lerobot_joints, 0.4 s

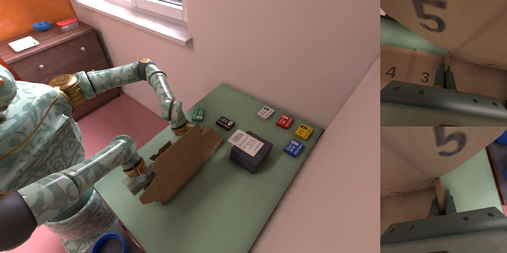R joints 132 -4 -119 96 -122 90 -81, 555 13 32, 45 -22 -86, -44 -90 0, 9. L joints 105 48 -88 102 95 -78 52, 645 202 37, 42 -19 -89, -44 -90 -2, 2. Torso joints 146. Base. Camera 775 -197 686, -22 62 -75, 96 27 -6
{"right_j1.pos": 131.6, "right_j2.pos": -4.0, "right_j3.pos": -118.6, "right_j4.pos": 96.2, "right_j5.pos": -122.1, "right_j6.pos": 89.5, "right_j7.pos": -80.7, "right_grip.pos": 8, "left_j1.pos": 104.8, "left_j2.pos": 48.3, "left_j3.pos": -87.9, "left_j4.pos": 101.9, "left_j5.pos": 95.1, "left_j6.pos": -78.0, "left_j7.pos": 52.2, "left_grip.pos": 2, "t1.pos": 146.4, "forward.pos": 0.0, "left.pos": 0.0, "turn_left.pos": 0.0}

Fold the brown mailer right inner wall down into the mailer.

{"right_j1.pos": 129.5, "right_j2.pos": -4.4, "right_j3.pos": -119.8, "right_j4.pos": 95.7, "right_j5.pos": -123.4, "right_j6.pos": 88.0, "right_j7.pos": -79.4, "right_grip.pos": 11, "left_j1.pos": 105.0, "left_j2.pos": 48.0, "left_j3.pos": -88.2, "left_j4.pos": 102.0, "left_j5.pos": 94.8, "left_j6.pos": -78.6, "left_j7.pos": 52.0, "left_grip.pos": 0, "t1.pos": 145.0, "forward.pos": -0.1, "left.pos": 0.1, "turn_left.pos": 0.0}
